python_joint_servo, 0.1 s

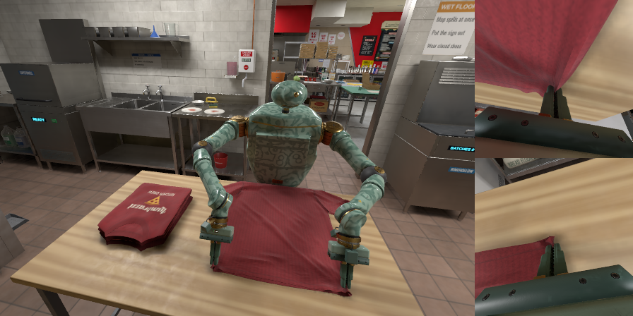R joints 97 26 -101 63 -127 61 32, 731 -198 818, 50 2 -87, 1 -100 -2, 4. L joints 83 31 -76 68 75 -75 -118, 722 235 818, 50 1 -87, 0 100 1, 4. Torso joints 232. Base. Camera 1225 -25 1467, -88 -17 -43, -20 98 2
right.servo_j([1.686, 0.447, -1.771, 1.107, -2.215, 1.059, 0.552])
right.gripper.move(0.004)
left.servo_j([1.455, 0.534, -1.334, 1.182, 1.304, -1.311, -2.062])
left.gripper.move(0.004)
torso.move(0.232)
base.move(0.000, 0.000, 0.000)

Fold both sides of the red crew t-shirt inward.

right.servo_j([1.683, 0.451, -1.769, 1.106, -2.215, 1.054, 0.550])
right.gripper.move(0.000)
left.servo_j([1.454, 0.533, -1.332, 1.175, 1.308, -1.305, -2.071])
left.gripper.move(0.002)
